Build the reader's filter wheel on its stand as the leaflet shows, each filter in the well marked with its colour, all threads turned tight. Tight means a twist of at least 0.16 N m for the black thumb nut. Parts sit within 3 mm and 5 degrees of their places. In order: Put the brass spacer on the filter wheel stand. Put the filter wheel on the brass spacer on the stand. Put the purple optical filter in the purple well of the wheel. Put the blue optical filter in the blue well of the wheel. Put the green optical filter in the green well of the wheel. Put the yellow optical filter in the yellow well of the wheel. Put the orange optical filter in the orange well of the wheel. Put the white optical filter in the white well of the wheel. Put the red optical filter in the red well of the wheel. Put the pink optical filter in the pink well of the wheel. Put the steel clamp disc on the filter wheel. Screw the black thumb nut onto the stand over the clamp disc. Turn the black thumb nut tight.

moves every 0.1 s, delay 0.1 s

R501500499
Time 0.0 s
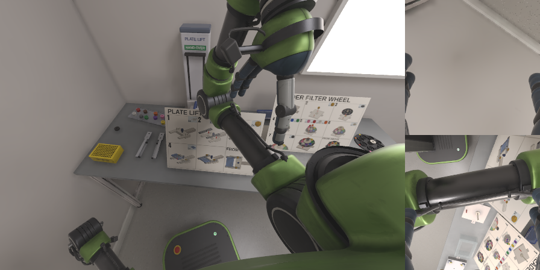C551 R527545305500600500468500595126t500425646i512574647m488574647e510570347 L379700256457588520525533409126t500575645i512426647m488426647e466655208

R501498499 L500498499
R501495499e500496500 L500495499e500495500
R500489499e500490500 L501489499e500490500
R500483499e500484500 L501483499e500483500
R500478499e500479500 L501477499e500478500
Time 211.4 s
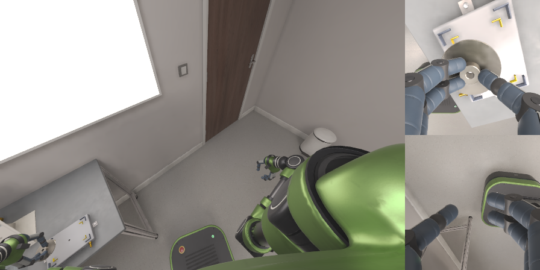C551 R586687337485599502549509413032t500475646i512524646m488524646e545659258 L330687250501600500477501597013t500515644i512484647m488485646e413655225

B480559501
B478563500
B477566500
B476569500
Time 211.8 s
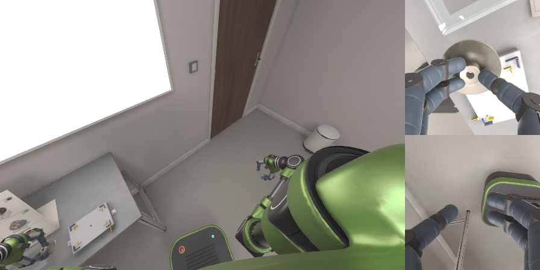C551 R587688337485599502549509413032t500475646i512524646m488524646e544659258 L330687250501600500477501597013t500515644i512484647m488485646e413655225

B475571501
B475571501
B475570501
B476568500
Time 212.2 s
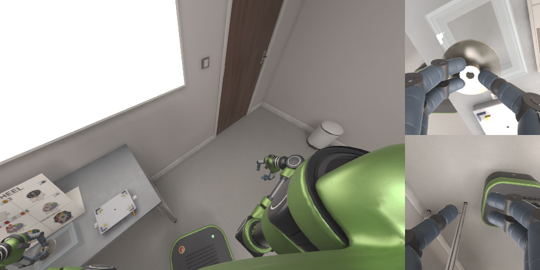C550 R587687337485599502549509413032t500475646i512524646m488524646e545659258 L330688250501600500477501597013t500515644i512484647m488485646e413655225

B477566500
B478563500
B480558501
B482553500
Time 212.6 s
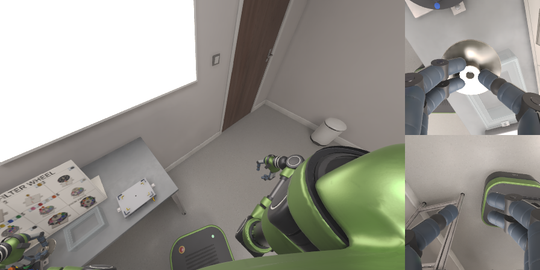C550 R587687337485599502549509413032t500475646i512524646m488524646e546659259 L330688250501600500477501597013t500515644i512484647m488485646e414655226

L502498500500500501500 B484547500
B486540500
B488532501
B491525500
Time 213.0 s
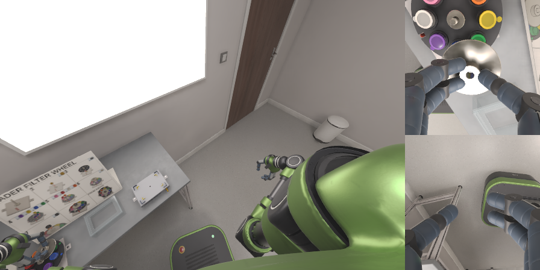C550 R587687338485599502549509413032t500475646i512524646m488524646e548659260 L330688251501600500477500597013t500515644i512484647m488485646e416655227

B494517500
B497508500
hold
hold
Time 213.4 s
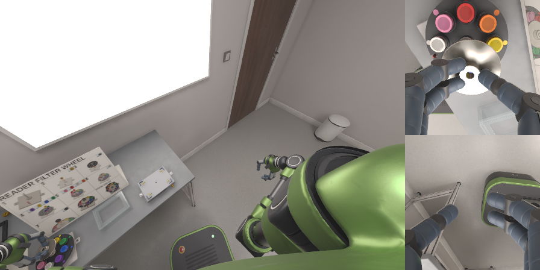C550 R588687338485599502549509413032t500475646i512524646m488524646e549659261 L330688251501600500477500597013t500515644i512484647m488485646e418655228

hold
hold
hold
L493507492498506501500
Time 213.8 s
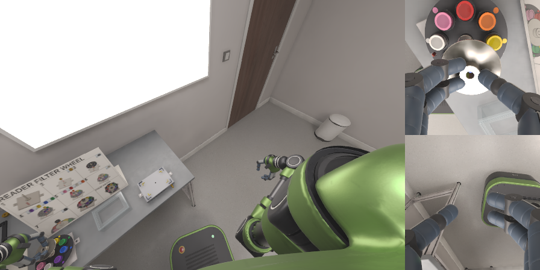C551 R587688337485599502549509413032t500475646i512524646m488524646e547659260 L330687250501600500477500597013t500515644i512484647m488485646e416655227

L488513487496510501500
L488512488496510501500
L492507492498507501500
hold
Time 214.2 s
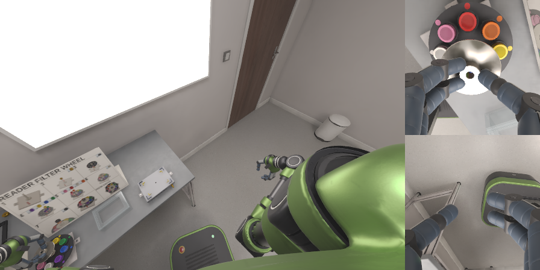C551 R587687337485599502549509413032t500475646i512524646m488524646e548659260 L327691248500600496485504599013t500515644i512484647m488485646e413654227

hold
hold
hold
L503501500499500501500
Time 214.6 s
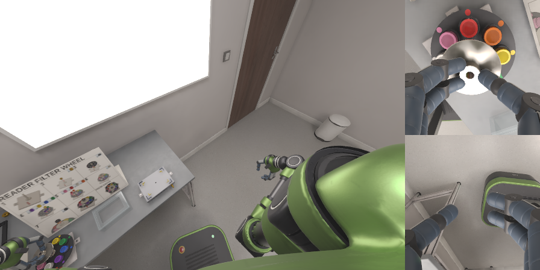C550 R587687337485599502549509413032t500475646i512524646m488524646e548659260 L326692247499600496487504599013t500515644i512484647m488485646e413654227

L504503500498500502500
L504505500
L502506500
L501508500
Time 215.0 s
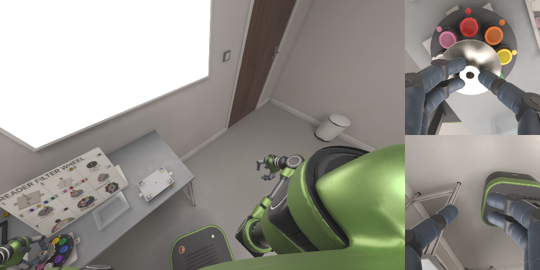C551 R587687337485599502549509413032t500475646i512524646m488524646e548659260 L327693247498600494487505599013t500515644i512484647m488485646e415654227

L501509499
L501507499
hold
hold
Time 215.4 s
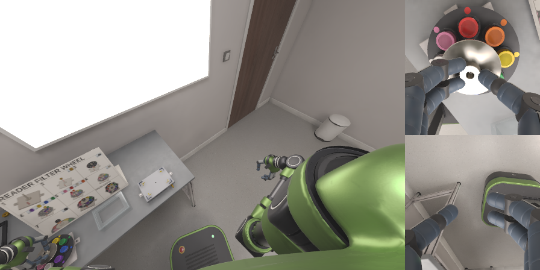C551 R587687337485599502549509413032t500475646i512524646m488524646e548659260 L327696247498600494487505599013t500515644i512484647m488485646e415654227

hold
hold
L501505499
L500511500
L500514500
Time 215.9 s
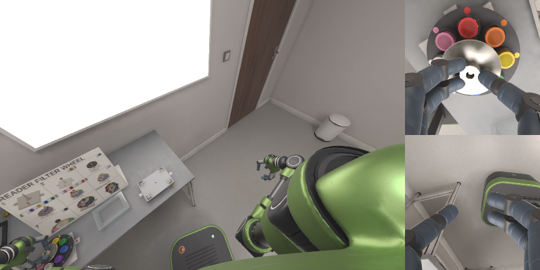C551 R587687337485599502549509413032t500475646i512524646m488524646e548659260 L327697247498600494487505599013t500515644i512484647m488485646e415654227

L500513499
L501509499
L501504499
hold
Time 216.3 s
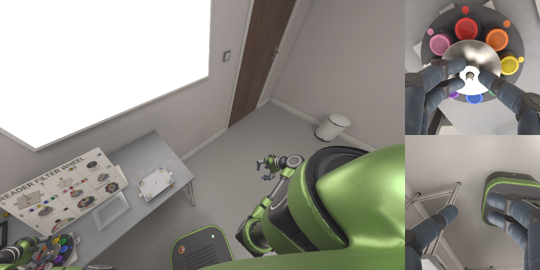C551 R587687337485599502549509413032t500475646i512524646m488524646e548659260 L327701247498600494487505599013t500515644i512484647m488485646e416655227

hold
L501499499500499500500t500494498i500506498m500506498
L501499499500498500500t500498499i500502499m500502499
Lt500501500i500499500m500499500
L501499499500498500500t500502500i500498500m500498500
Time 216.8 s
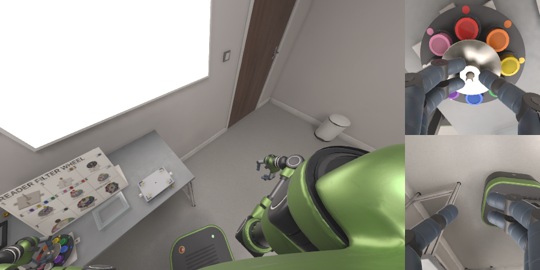C551 R587687337485599502549509413032t500475646i512524646m488524646e548659260 L327701247498600494485505599015t500516645i512483647m488484647e416655227

L500499499500498500500t500503500i500497500m500497500
Lt500504500i500496500m500496500
L500497500500498500500t500512500i500489500m500488500
L501494500m500490500
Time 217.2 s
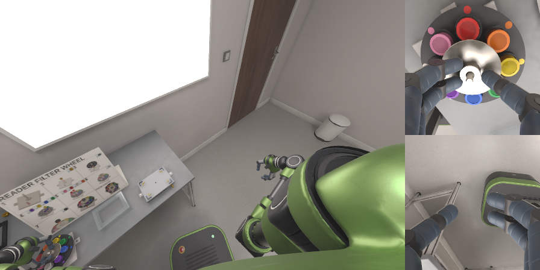C551 R587687337485599502549509413032t500475646i512524646m488524646e548659260 L326701247498600494484505599026t500522645i512478647m488479647e416655227

L501483499500500500500t500508501i500493500
L505473498500500501500
L522468493500489503500
L542470486500475504500
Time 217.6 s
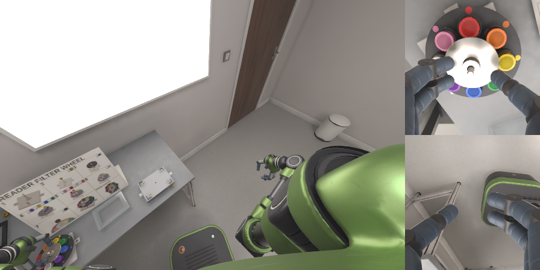C551 R587687337485599502549509413032t500475646i512524646m488524646e548659260 L328694247497600494481505598041t500530646i512471647m488472647e417655227

L558474474501462504500
L563475465502456503500
L559475455502453502500
L552474448501452501500
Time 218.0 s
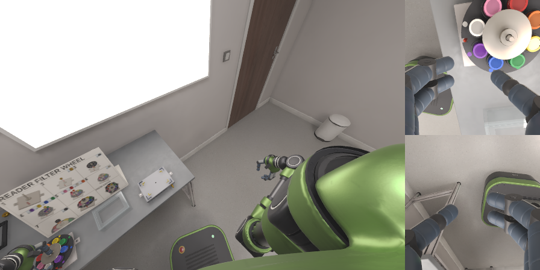C551 R587687337485599502549509413032t500475646i512524646m488524646e547659260 L345686238496600494442502581041t500530646i512471647m488472647e439659225

L545473444500452500500
L541474444499452500500
L540477451498455501500
L539481460497459502500
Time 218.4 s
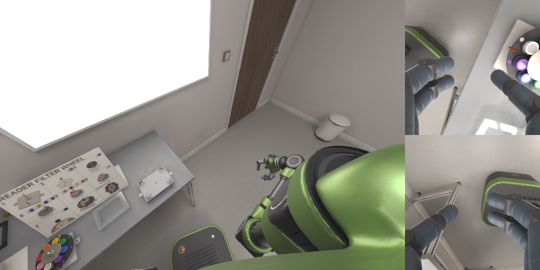C550 R587687337485599502549509413032t500475646i512524646m488524646e547659260 L359678221499600493409502542041t500530646i512471647m488472647e454658227

L529488473497471502500
hold
L506498494
hold
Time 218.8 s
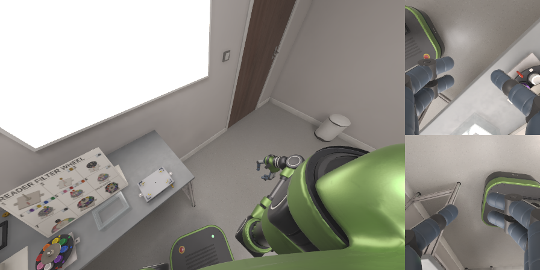C550 R586688337485599502549509413032t500475646i512524646m488524646e547659260 L366675214499600491402500518041t500530646i512471647m488472647e461657228

hold
hold
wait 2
L500500499
hold
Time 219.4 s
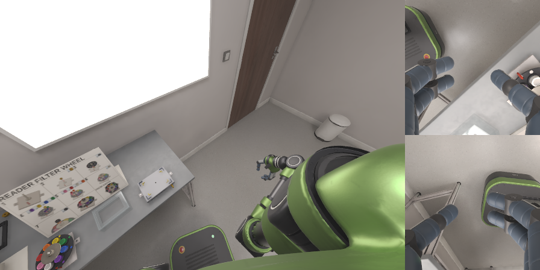C550 R587687337485599502549509413032t500475646i512524646m488524646e547659260 L367675214499600490402501518041t500530646i512471647m488472647e461657228

hold
B500501500
B500505500
B499512500
B499519501
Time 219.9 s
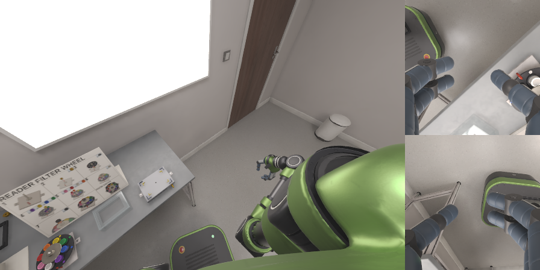C551 R586688337484599502549509413032t500475646i512524646m488524646e546659260 L366675214499599490402500518041t500530646i512471647m488472647e460657228

L497502498 B498525501
B498531501
B497537501
B497542502
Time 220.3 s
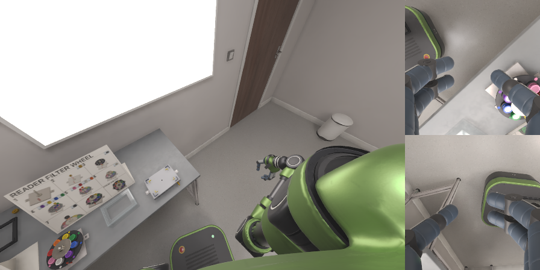C551 R586688337485599502549509413032t500475646i512524646m488524646e547659260 L366675214499599490402501518041t500530646i512471647m488472647e460657228

B497547502
B497552502
B496557501
B495562502
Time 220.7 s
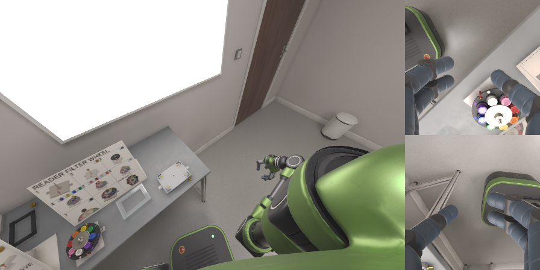C551 R586688337484599502549509413032t500475646i512524646m488524646e547659260 L366675214499599490402501518041t500530646i512471647m488472647e460657228

B495566502
B495569503
B495571502
B495574502
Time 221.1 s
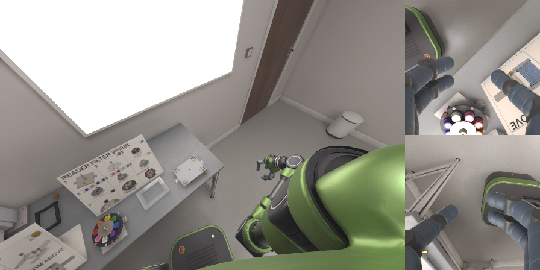C550 R586688337485599502549509413032t500475646i512524646m488524646e547659261 L366675214499600490402501518041t500530646i512471647m488472647e461657228

B495575502
B494577503
B494577503
B494578503
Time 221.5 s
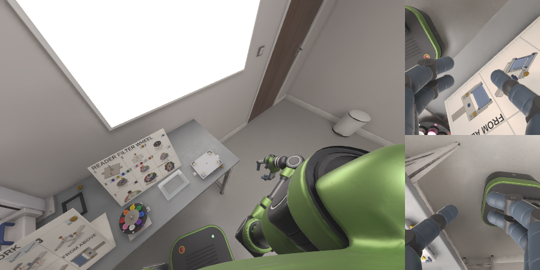C551 R586688337485599502549509413032t500475646i512524646m488524646e547659260 L366675214499599490402501518041t500530646i512471647m488472647e461657228

B495577503
L500500499 B495577503
B495575502
B495573502
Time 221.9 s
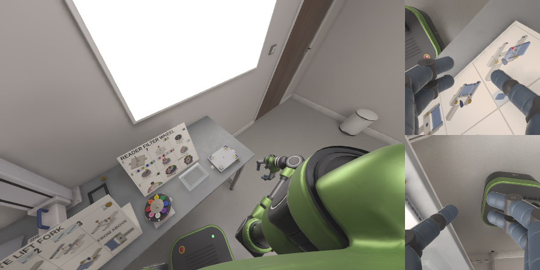C550 R587687337485599502549509413032t500475646i512524646m488524646e547659260 L367675214499600490402501518041t500530646i512471647m488472647e461657228

B495570502
B495568502
B495564502
B496560502
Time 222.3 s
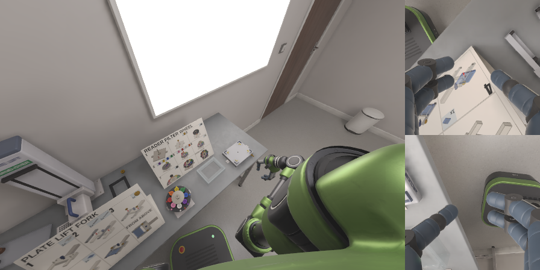C550 R587687337485599502549509413032t500475646i512524646m488524646e548659261 L367676214499600490402501518041t500530646i512471647m488472647e461657228

B496555502
B496551502
B497546502
B497541501
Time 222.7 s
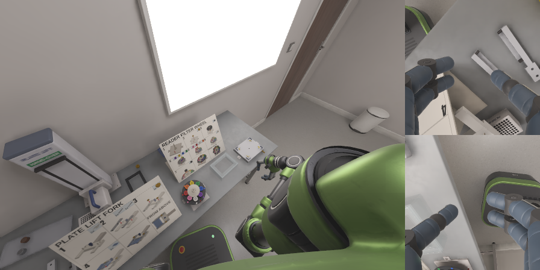C550 R587687337485599502549509413032t500475646i512524646m488524646e548659261 L367676214499600490402501518041t500530646i512471647m488472647e461657228

B498534501
B498528501
B499522501
B499517501
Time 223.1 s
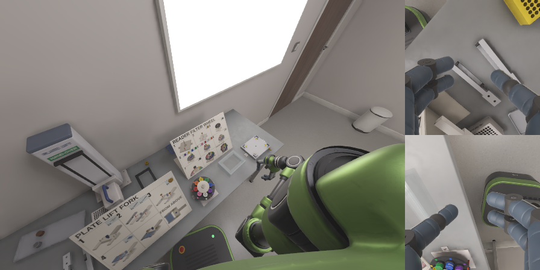C550 R587687337485599502549509413032t500475646i512524646m488524646e548659261 L367676214499600490402501518041t500530646i512471647m488472647e462657228

B499510500
hold
hold
hold
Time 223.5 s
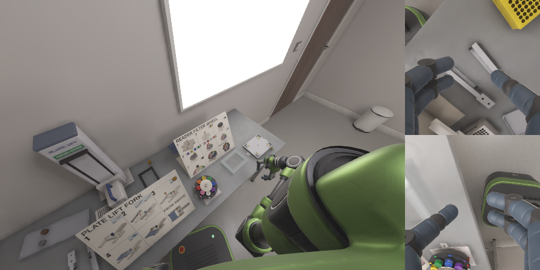C550 R587687337485599502549509413032t500475646i512524646m488524646e548659261 L367676214499600490402501518041t500530646i512471647m488472647e461657228

hold
hold
hold
L487505499502507499500
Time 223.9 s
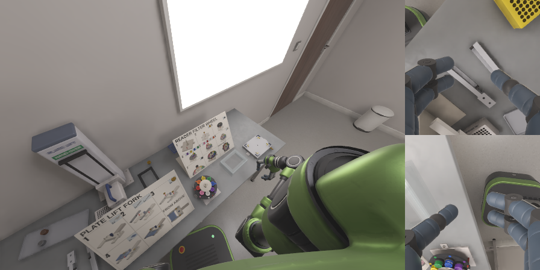C551 R587687337485599502549509413032t500475646i512524646m488524646e547659260 L366675214499600490402501518041t500530646i512471647m488472647e461657228

L474509499503515498500
L457513500503524497500
L444516501502531498500
L434518503499537499500
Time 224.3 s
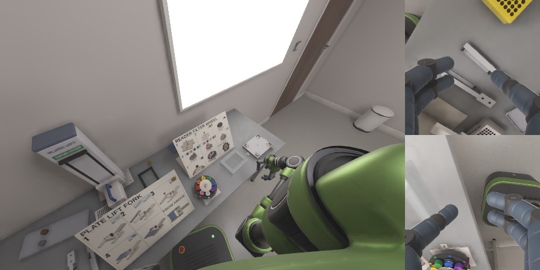C551 R586688337485599502549509413032t500475646i512524646m488524646e547659260 L356679214500600493408503538041t500530646i512471647m488472647e449659226

L428520505497540501500
L426522506495542502500
L426524506493543503500
L426526505492543504500
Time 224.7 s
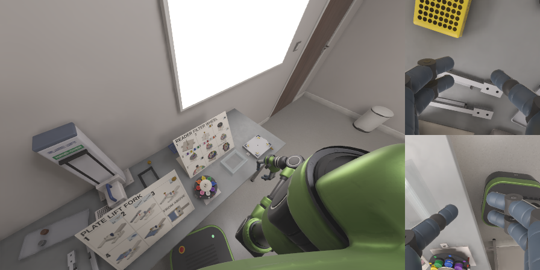C550 R587687337485599502549509413032t500475646i512524646m488524646e548659261 L333686216496599489433505574041t500530646i512471647m488472647e428658223

L427529504492543504500
L430531502493542503500
L434533501495541502500
L445534499497538501500
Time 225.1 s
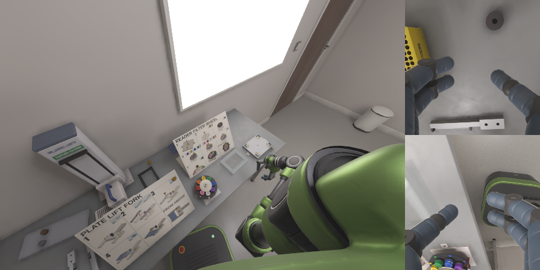C550 R587687337485599502549509413032t500475646i512524646m488524646e548659260 L310696217487598485473511596041t500530646i512471647m488472647e407651220

L457532498499533500500
L474523498500523500500
hold
hold
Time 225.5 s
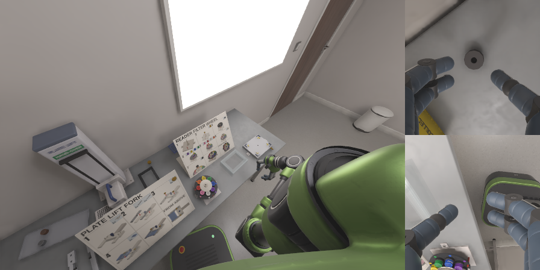C550 R587687337485599502549509413032t500475646i512524646m488524646e548659261 L299704217483598488502512599041t500530646i512471647m488472647e394644218

hold
hold
hold
L501500500
L501501500501501501500
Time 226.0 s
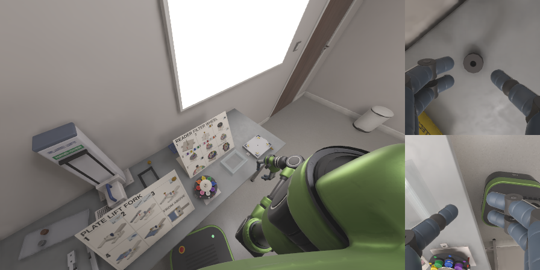C550 R587687337485599502549509413032t500475646i512524646m488524646e548659260 L299705216483598488503512599041t500530646i512471647m488472647e393644218

L501506499502505507500
L500513498503510513500
L501520497503509512500
L500523498502506508500
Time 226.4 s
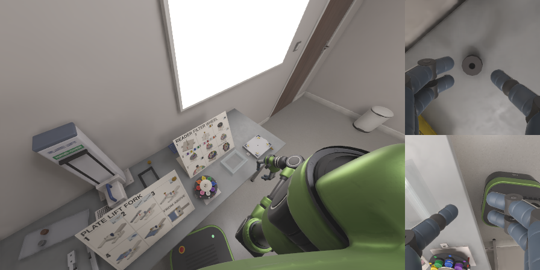C550 R587687337485599502549509413032t500475646i512524646m488524646e548659260 L298707216475596492508511599041t500530646i512471647m488472647e397646217

L501522499
L500518499
L500511499
hold
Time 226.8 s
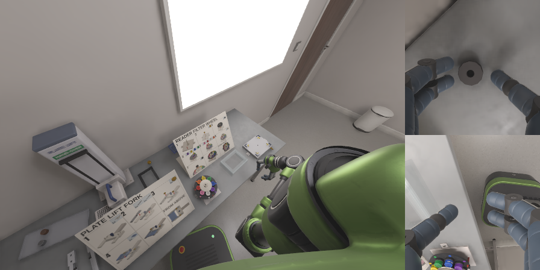C550 R587687337485599502549509413032t500475646i512524646m488524646e548659261 L298714216470595494511510599041t500530646i512471647m488472647e397646217

hold
hold
hold
L502502499t500496500i500505500m500504500
L502503499t500495500i500506500m500505500
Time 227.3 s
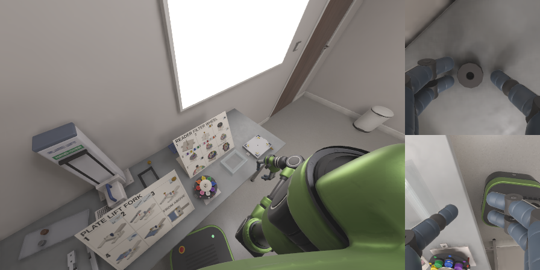C550 R587687337485599502549509413032t500475646i512524646m488524646e547659260 L298714216470595494511509599041t500529646i512471647m488472647e396646217

Lt500495500i500506500m500505500
L502503499499500500500t500495500i500506500m500505500
Lt500495500i500506500m500505500
Lt500495500i500506500m500505500
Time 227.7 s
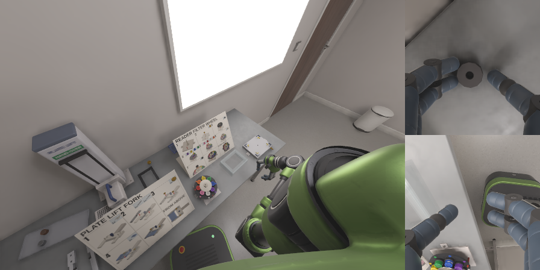C551 R587688337485599502549509413032t500475646i512524646m488524646e547659260 L298714216470595494511509599029t500524645i512479647m488478647e396646217

Lt500495500i500506500m500505500
Lt500501500i500501499m500505500
Lt500501500m500505500
Lt500496499i500504498m500502499
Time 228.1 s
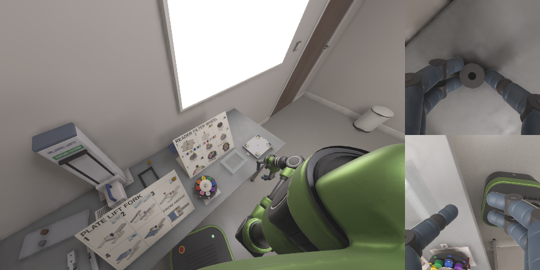C550 R587688337485599502549509413032t500475646i512524646m488524646e547659260 L298715216470595494511510599024t500523645i512481647m488483647e396646217

Lt500492498i500507498m500503498
Lt500489497i500509498m500505498
R500498499 L501501499t500491497i500508498
R500493499e500494500 L501496499e500494500
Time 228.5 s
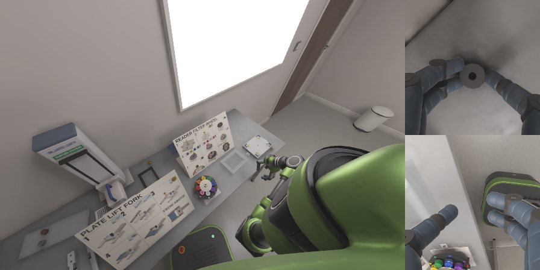C551 R587687337485599502549509413032t500475646i512524646m488524646e547659260 L298715216470595494511510599021t500521645i512482647m488483646e397646217

R501486499e500486500 L501489499e500487500
R501478499e500478500 L501479499t500493498i500507498e501478500
R501471500e501473501 L501469499t500495499i500506499m500504499e501474500
R501468500e501472501 L501465500e501472500
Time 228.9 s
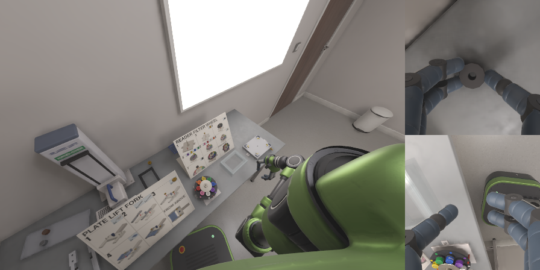C550 R587687337485599502549509413032t500475646i512524646m488524646e548658261 L298715216470595494511510599021t500521645i512482647m488483647e397645217

R501467500e501472501 L501465500e501472500
R501470499e500472501 L501469500i500506498e501472500
R501472499e500472500 L501471499e500472500
R501472499e500472500 L501472499e500472500
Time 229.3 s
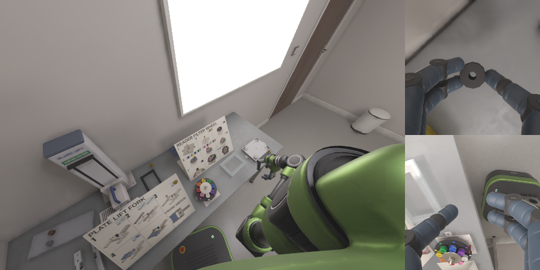C550 R587686337485599502549509413032t500475646i512524646m488524646e548658261 L298714216470595493511510599022t500522645i512482647m488483647e397645217

R501472499e500472500 L501471499e500472500
R502472499e500472500 L501471499e500472500
R502472500e500472500 L501470500e500472500
R502472500e500472500 L501471500e500472500
